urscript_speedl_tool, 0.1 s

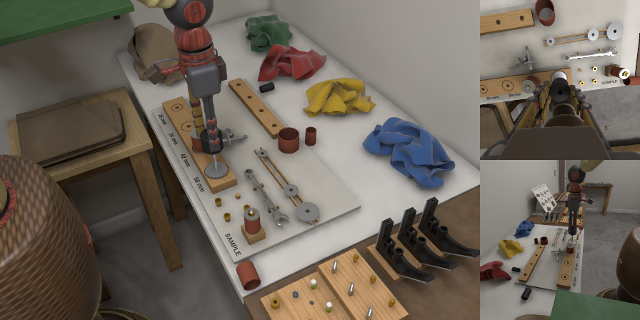R -103 563 668, 1 100 0, 34 0 -94, 42. Base. Camera 705, -5 69 72, 100 7 0

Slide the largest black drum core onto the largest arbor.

speedl(in_tool([0.000, -0.010, 0.037, -0.04, 0.07, 0.09]), a=5)
rq_move(186)
set_base([0.000, 0.000, 0.00])
